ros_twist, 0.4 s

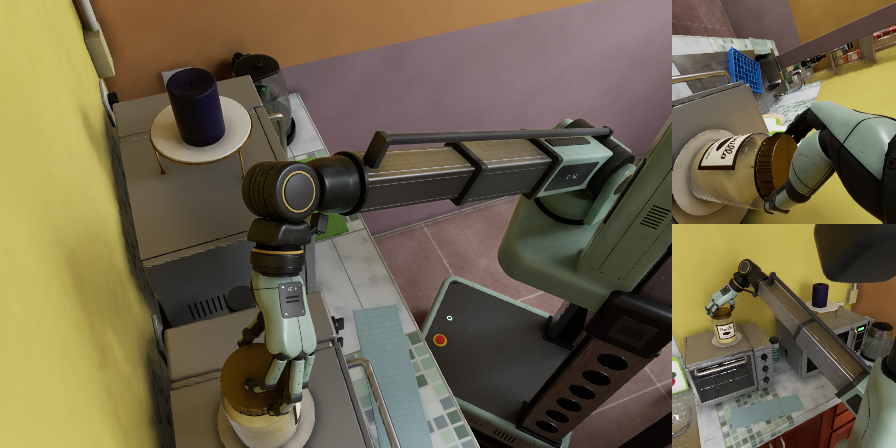R 362 773 442, 27 46 -85, -85 53 2, 80, tips 10 -1 124, 19 93 126, 2 96 125, -13 57 121. Camera 165 979 1098, 27 -55 -79, -89 -45 1

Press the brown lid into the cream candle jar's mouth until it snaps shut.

twist: {linear: {x: 0.003, y: 0.004, z: 0.020}, angular: {x: 0.00, y: 0.00, z: 0.00}}
gripper: {position: 0.084}
thumb: {thumb_x: -0.001, thumb_y: -0.022, thumb_z: -0.001}
index: {index_x: 0.000, index_y: 0.016, index_z: -0.002}
middle: {middle_x: -0.002, middle_y: 0.013, middle_z: 0.000}
ring: {ring_x: -0.001, ring_y: 0.007, ring_z: -0.002}
